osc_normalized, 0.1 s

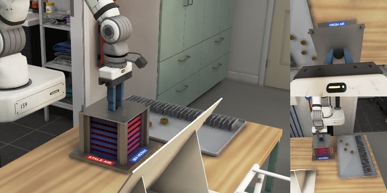R 519 -23 157, 0 0 -100, 3 -100 0, 31. Base. Camera 1181 -1059 643, -45 82 -35, 87 49 3

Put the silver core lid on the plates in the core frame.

[0.000, 0.000, 0.000, 0.000, 0.000, 0.000, 0.24, 0.000, 0.000, 0.000]
